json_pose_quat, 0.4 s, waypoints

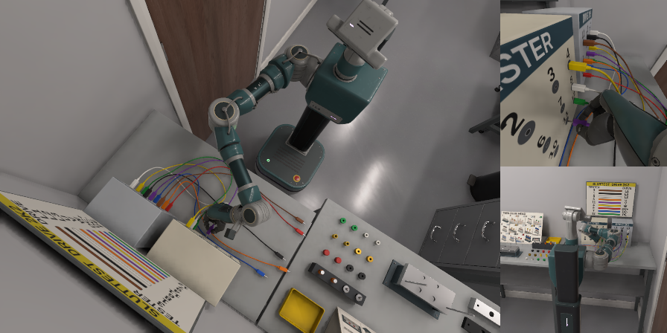R 700 -97 69, 56 2 -83, -9 -99 -8, 0, tips 14 37 124, 17 58 125, 7 45 63, -10 43 56, -22 42 50. Base. Camera 704 -1 1003, -28 -11 -95, -55 84 6
{"arm": {"position": [0.700, -0.097, 0.069], "rotation": [0.025, -0.954, 0.053, -0.293], "gripper": 0.000, "thumb": [0.014, 0.037, 0.124], "index": [0.017, 0.058, 0.125], "middle": [0.007, 0.045, 0.063], "ring": [-0.010, 0.043, 0.056], "little": [-0.022, 0.042, 0.050]}, "base": [0.000, 0.000, 0.000]}

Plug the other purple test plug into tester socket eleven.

{"arm": {"position": [0.707, -0.096, 0.068], "gripper": 0.001, "thumb": [0.018, 0.064, 0.112], "index": [0.021, 0.032, 0.112], "middle": [0.007, 0.044, 0.063]}, "base": [0.000, 0.000, 0.001]}
